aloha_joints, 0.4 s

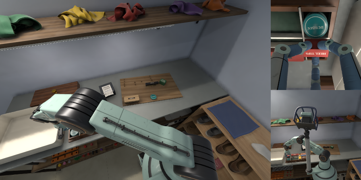R joints -56 60 66 -10 49 2, 379 535 81, 10 0 -100, 50 87 5, 23, tips 0 -18 145, 14 5 144, -23 12 147. Torso joints 321. Base. Head -19 53. Camera 39 187 765, 57 -19 -80, -32 -95 0
[-0.975, 1.041, 1.148, -0.180, 0.864, 0.036, 0.16, 0.000, -0.018, 0.145, 0.014, 0.005, 0.144, -0.023, 0.012, 0.147, 0.321, 0.000, 0.000, 0.000, -0.323, 0.921]

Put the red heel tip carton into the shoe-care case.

[-0.975, 1.047, 1.144, -0.181, 0.861, 0.037, 0.06, 0.000, -0.014, 0.143, 0.005, 0.006, 0.141, -0.010, 0.003, 0.140, 0.321, 0.000, 0.000, 0.000, -0.323, 0.921]
